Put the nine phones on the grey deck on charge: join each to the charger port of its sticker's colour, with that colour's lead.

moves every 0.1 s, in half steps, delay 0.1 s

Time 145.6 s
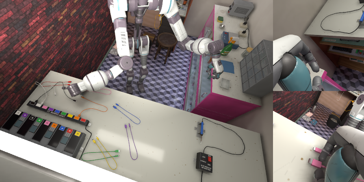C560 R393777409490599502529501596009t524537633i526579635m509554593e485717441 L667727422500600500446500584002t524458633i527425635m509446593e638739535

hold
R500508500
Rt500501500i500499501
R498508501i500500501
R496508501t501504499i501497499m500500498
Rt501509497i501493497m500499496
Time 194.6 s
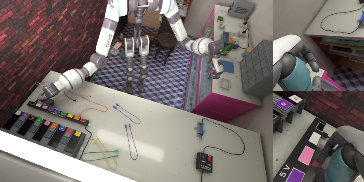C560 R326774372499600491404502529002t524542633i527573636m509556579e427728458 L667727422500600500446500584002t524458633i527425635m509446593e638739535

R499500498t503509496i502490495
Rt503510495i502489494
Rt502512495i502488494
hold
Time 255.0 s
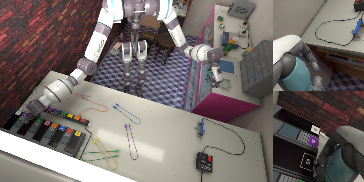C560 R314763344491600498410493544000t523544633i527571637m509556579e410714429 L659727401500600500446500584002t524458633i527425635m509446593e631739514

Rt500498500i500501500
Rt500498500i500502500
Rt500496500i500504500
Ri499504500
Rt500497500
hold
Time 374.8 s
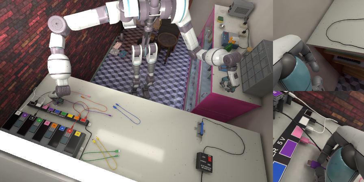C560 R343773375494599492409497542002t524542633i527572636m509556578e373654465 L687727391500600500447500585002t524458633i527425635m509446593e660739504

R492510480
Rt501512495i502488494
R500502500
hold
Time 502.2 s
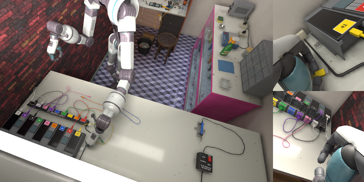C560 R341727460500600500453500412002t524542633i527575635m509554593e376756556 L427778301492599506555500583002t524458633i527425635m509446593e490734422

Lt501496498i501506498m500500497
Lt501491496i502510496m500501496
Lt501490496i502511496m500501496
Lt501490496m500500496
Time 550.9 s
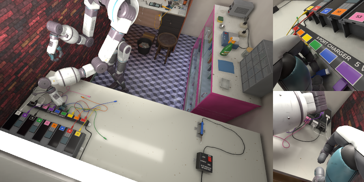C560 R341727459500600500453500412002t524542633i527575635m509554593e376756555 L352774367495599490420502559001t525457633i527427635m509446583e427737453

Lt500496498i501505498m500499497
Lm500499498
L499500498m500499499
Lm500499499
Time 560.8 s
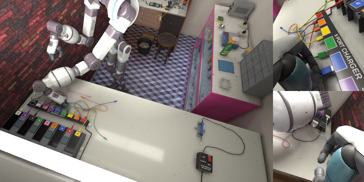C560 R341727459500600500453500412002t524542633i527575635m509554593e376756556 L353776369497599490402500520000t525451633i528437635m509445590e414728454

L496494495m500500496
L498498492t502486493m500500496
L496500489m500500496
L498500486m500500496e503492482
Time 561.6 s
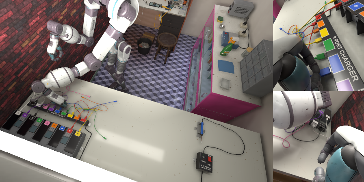C560 R342727460500600500453500412002t524542633i527575635m509554593e376756556 L353775367498599489402500520000t523450633i528436635m509446580e415726450

L495502483
Lm500499499
hold
hold
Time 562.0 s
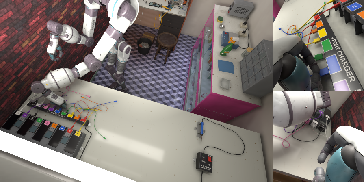C560 R341727460500600500453500412002t524542633i527575635m509554593e376756556 L352775367497599489402500520000t522450633i528436635m509444578e415725449

hold
L499500496e494498506
L501500502e491502517
L501500502t503493495i502506495m500501503e491502513
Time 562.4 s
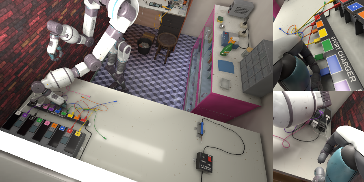C560 R341727460500600500453500412002t524542633i527575635m509554593e376755556 L353775367497599489402499520000t523450633i528436635m509444578e415726450

Lt502504499i500495499m500502509
Lt501511502i498487501m500501508
Lt501512502i497485501m500501510
L500502500t502510501i498489501m499500507
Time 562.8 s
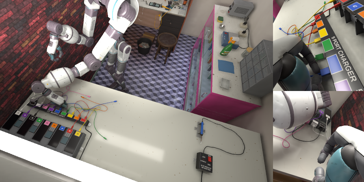C560 R341727459500600500453500412002t524542633i527575635m509554593e376756555 L353774367497599489402499520000t523457633i527428635m509446587e414726451

Lt500504499i499497500
Lt500500499
L498494501t500499500i500501500
L501476502e485498519
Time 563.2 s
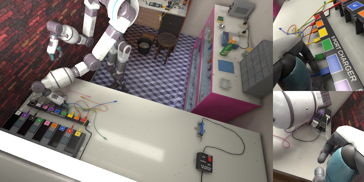C560 R341727459500600500453500412002t524542633i527575635m509554593e376756556 L353775367497599490402500520008t524462633i526421635m508446592e414726451

L503454503e470496538
L514428504500502500500e463494555
L530416503499504498500t500499500i500501500e466496559
L551438501499504498500t500500499e491514547
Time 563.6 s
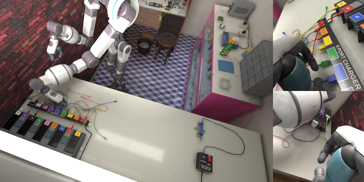C560 R341727459500600500453500412002t524542633i527575635m509554593e376755556 L356761367496599490402498521008t524462633i526422635m508446593e408725462

L565482501499504498500t500497499i500504499m500500499e521534527
L556528498501504498500t500499500i500501500m500500501e542544508
L534546496499504498500i500501500e550538491
L520550498t500495498i501505498m500500498e544530487
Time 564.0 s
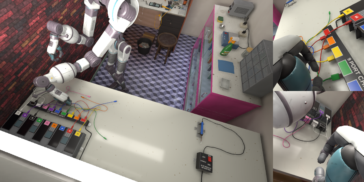C560 R342727459500600500453500412002t524542633i527575635m509554593e376756556 L366763367496599490403499524005t524460633i526423635m508446593e415733464

L515538500t500500501i500501500m500499500e533520490
L506518500t500499500i500501500e517510493
Lt500501501i500498501e506502498
Lm500500501
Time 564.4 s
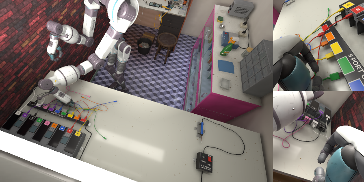C560 R341727459500600500453500412002t524542633i527575635m509554593e376755555 L368768367497599490403499525003t524459633i527425635m508445592e419736463

hold
hold
hold
L501514502500498500500
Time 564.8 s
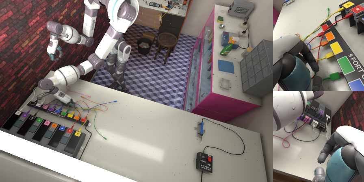C560 R341727459500600500453500412002t524542633i527575635m509554593e376756556 L368768367497599490403499525003t524459633i527425635m508446593e419736463

L501528502500494500500e508502493
L501538502500494500500e512504486
L501534498500494500500e514504483
L500528500e513504488
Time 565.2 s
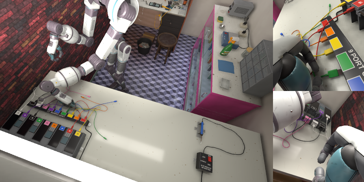C560 R341727459500600500453500412002t524542633i527575635m509554593e376755556 L368774367497599490402500521003t524459633i527424635m508446593e420736461

L501520502e512504492
L504508513e505508511
L510504526e499514532
L510502533e498518542
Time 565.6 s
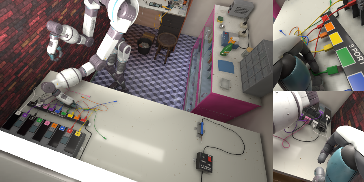C560 R341727459500600500453500412002t524542633i527575635m509554593e376755556 L369778369497599490402499520003t524459633i527425635m508446593e423737460

L510500533e496516541
L510500533e498512540
L509500529i499500501e498510534
L505500517e498506520
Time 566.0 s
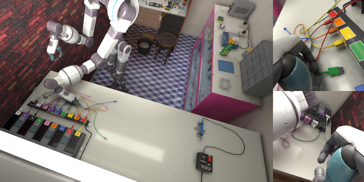C560 R341727459500600500453500412002t524542633i527575635m509554593e376756556 L371777376497599490402499520003t525459633i527424635m508446593e422741469

hold
hold
hold
hold
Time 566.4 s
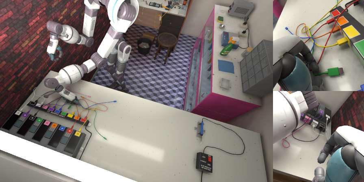C560 R341727459500600500453500412002t524542633i527575635m509554593e376756556 L372778377498599490402500520003t525459633i526425636m508446593e422742472

L498488494500502500500t500503500i500497500
L498474488500506500500t499506500i499493499
L502464487500518500500
L507464489500528500500t500503500i500497500e531516491
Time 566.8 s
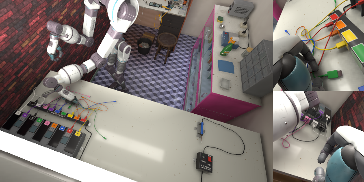C560 R341727459500600500453500412002t524542633i527575635m509554593e376756556 L371774376497599490403500524009t524463633i526420635m508445593e422741471

L510468493500526500500e534518489
L506472494500518500500e526512488
L503486497500510500500i500501500
hold
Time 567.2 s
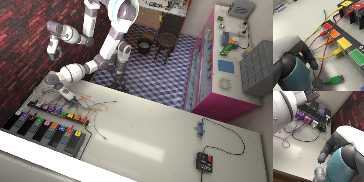C560 R342727459500600500453500412002t524542633i527575635m509554593e376756556 L373767374496599490408500539012t524464633i526419635m508446593e428744469

hold
hold
hold
L492512494499500496500e502496487
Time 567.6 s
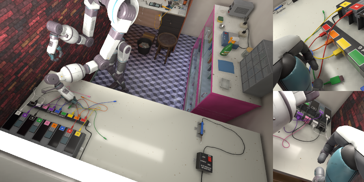C560 R341727459500600500453500412002t524542633i527575635m509554593e376756555 L373767374496599490408500540012t524464633i526419635m508446593e428745469

L484522488495500489500e506492471
L481532485491502486500e509490462
L481536485491502484500e509490462
L486534488493502490500e508492466
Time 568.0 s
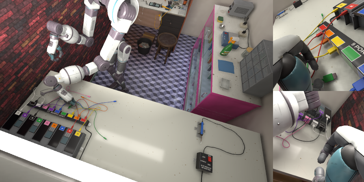C560 R341727459500600500453500412002t524542633i527575635m509554593e376755556 L370773372504599486409509541012t524464633i526419635m508446593e430743464

L491528492497500497500e511496474
L497520497e508498485
L499514498
L500514500
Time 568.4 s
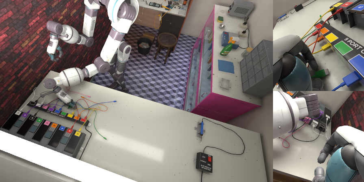C560 R341727459500600500453500412002t524542633i527575635m509554593e376755555 L368777370507598484409513540011t524464632i526419635m508446593e431742458

Lt501501501
Lt501501502
Lt500502503
Lt500501502i500501500
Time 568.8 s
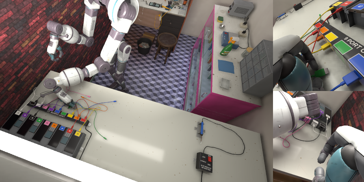C560 R341727460500600500453500412002t524542633i527575635m509554593e377756556 L368777370506598484409512541010t524463632i526419635m508446593e431742458

Lt500497502i500505500
hold
Li500505500
Li500505500
Lt500498501i500505500
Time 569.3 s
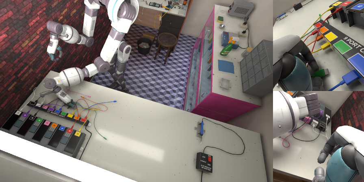C560 R341727460500600500453500412002t524542633i527575635m509554593e376756556 L368777371506599484409512541005t524461632i526424635m508446593e431742458

Li500501500
Lt501498500i501504498m500500499
Lm500500497
L506510498m500500496
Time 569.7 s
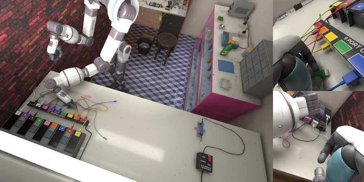C560 R341727460500600500453500412002t524542633i527575635m509554593e376756556 L368777370506598484409512540004t524460632i527427636m508445593e431742458

L504506499m500500496
L503502497t500497500
L503492497i500503499
L501472498e486498515
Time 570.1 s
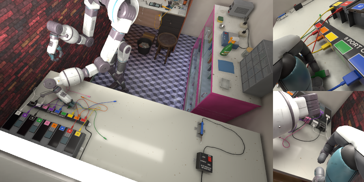C560 R341727460500600500453500412002t524542633i527575635m509554593e376756556 L368777370507598484409513540004t524461632i527428635m508445588e431742458

L500456500i500503499e473494527
L499468502t500496499i500504499m500500499e479494521
Li501504499m500500498
Lt501494498i501505498
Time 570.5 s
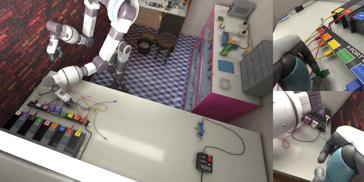C560 R341726459500600500453500412002t524542633i527575635m509554593e376755555 L368770370506598484409512540002t524460633i527429635m508446588e428741461

Lt501493498i501506498m500500497
Li501505498m500500496
hold
L502500501504500505500m500500496
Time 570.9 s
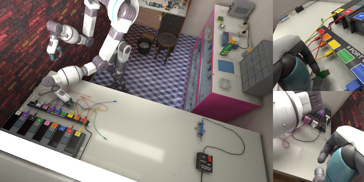C560 R341727459500600500453500412002t524542633i527575635m509554593e376755555 L368771370507598484409513540001t524460634i527430635m508445583e428741461

L504498499510498520500e510506499
L505496496515496529500m500499497
L507496496516494533500e514506498
L506496498516494533500e515506495
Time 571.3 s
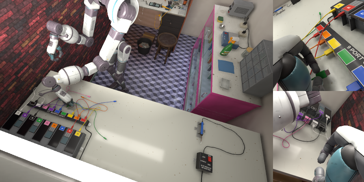C560 R341727459500600500453500412002t524542633i527575635m509554593e376755556 L368770370495599490408499540002t524460634i528430635m508445580e429742461

L506496498516496531500t500493496e515508495
L504498499518496530500e513508496
L504498499518494532500e515506495
L503496497516494533500e519506492
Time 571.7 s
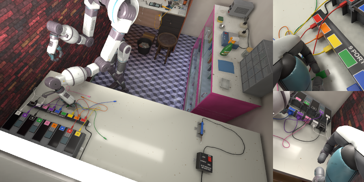C560 R341727459500600500453500412002t524542633i527575635m509554593e376756556 L368769370472596501410473534002t524460634i528430635m508444579e432743461

L505496496516496533500e522508491
L506500498518496530500e526510490
L504498499516496533500t501492496i501506498e528510489
L502502499510496520500t501491495i501507497e522506491
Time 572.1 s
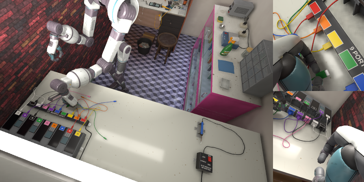C560 R341727459500600500453500412002t524542633i527575635m509554593e376756556 L368768370450586511418449526002t524460634i528430635m508444579e437745459

L500512500501498496500t501490495i501508496
L496514501491500478500i501507497
L494516502487500472500t500493496i500504498m500500499e491494497
L495518504487500472500e483494505
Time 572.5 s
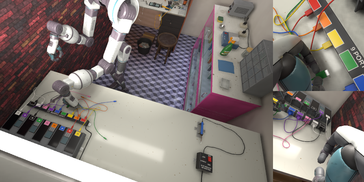C560 R342727459500600500453500412002t524542633i527575635m509554593e376755556 L368769370449585511418448524002t524460634i527430635m508444579e439745457

L495518504488500474500i501505498e479492506
L495518504488500474500e481492506
L494520502487500472500i501504498e482492503
L496516501491500478500t500497498i500502499e486494502
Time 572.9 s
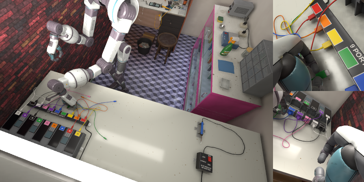C560 R341727459500600500453500412002t524542633i527575635m509554593e376755556 L368774370469595502409469528002t524459634i527430635m508444578e435743458

L498508501t500500501i500501500
Lt500501500i500499500
hold
Lt500501499i500498500
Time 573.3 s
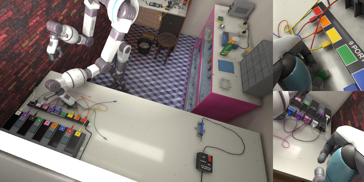C560 R341727459500600500453500412002t524542633i527575635m509554593e376755556 L368776370476597500407477529003t524460634i527430635m508444578e434743458

Lt500502500i500498500
Lt500505500i499493500m500501504
Li499492500m500502508
Lt500502499m500502509
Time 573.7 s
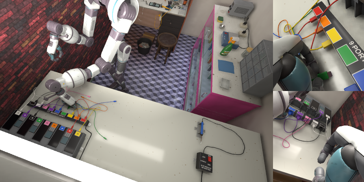C560 R341727459500600500453500412002t524542633i527575635m509554593e376755556 L368776370476597500407477529008t524464634i527424635m508445580e434743458

Lt500499499m500500508
L500498500496500493500m500499506e489496505
L498494501492500481500t500499500m500499505e471490513
L494492502488500474500e461486516
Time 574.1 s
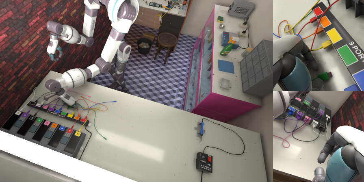C560 R341727459500600500453500412002t524542633i527575635m509554593e376755556 L368776370477597499407479529010t524464633i526420635m508446590e433743458

L494494502487500472500e463484516
L496494499489500478500
L499494498495500489500e485492505
hold
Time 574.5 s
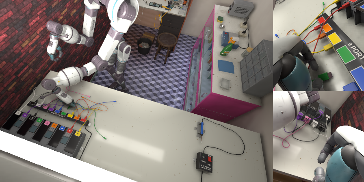C560 R341727459500600500453500412002t524542633i527575635m509554593e376755556 L368774370496599490405499530010t524463633i526420635m508446593e425739461

hold
hold
L494502502t500497500i500503500
L490502503500502500500t500496500i500505500
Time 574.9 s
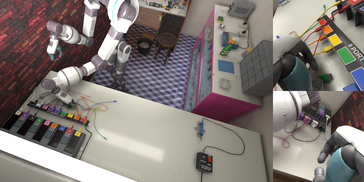C560 R341727459500600500453500412002t524542633i527575635m509554593e376755556 L368774370496599490405499530010t524463633i526420635m508446593e425739462

L492500502
L496500501t500499499i500502499m500500499e502500493
L500506500t500501500i500501500m500500501e508502491
L502510499t500502500m500500501e508502491
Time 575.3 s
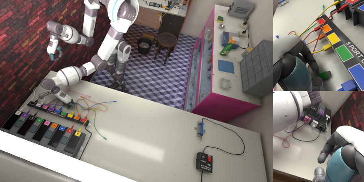C560 R341727459500600500453500412002t524542633i527575635m509554593e376755556 L366774370496599490405499531004t524460633i527425635m508446592e425739461

L500510500t501497499i501504499m500500499e506502494
L500510500t500499500i500500501m500499500e506502494
L500512500t500498500i500499500m500499500e508502491
L500510500t500500501m500500501e508502491
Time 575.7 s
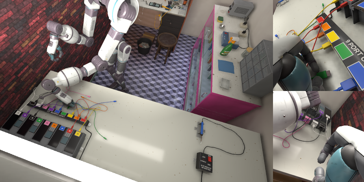C560 R341727459500600500453500412002t524542633i527575635m509554593e376755556 L366776370496599490405499531003t524459632i527426635m508445593e427740459

L502514499e508502493
L500512500e506502494
hold
Lt500500501
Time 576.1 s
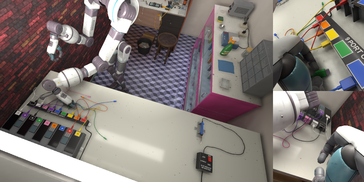C560 R341727459500600500453500412002t524542633i527575635m509554593e376755556 L366778370496599490405499531003t524459633i527425635m508445593e428740458

Li499500501
hold
Li499499501
L500504500t500501502
L501502502t500503502i499497501
L501500502t500507502i499492501
L500502500t500509502i499491501
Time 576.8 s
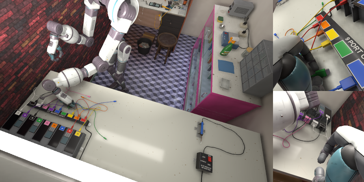C560 R341727459500600500453500412002t524542633i527575635m509554593e376756556 L366778370496599490405499531003t524459633i526424635m508446593e428740458

Lt500509501i499492500
Lt500508501i499495500
hold
L498498501t500502500i500499500e494500508
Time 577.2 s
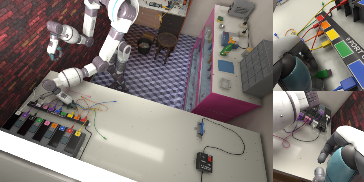C560 R341727459500600500453500412002t524542633i527575635m509554593e376755556 L367777370496599490405499531016t524467634i525415635m508446593e428740458

L502482506t501495498i501505498m500500497e481500527
L507466510t501489496i502511496m500501496e471500542
L515464521499498498500t501487496i502512496m500501496e475502549
L521478527t499504501i499498502m500500502e485508546
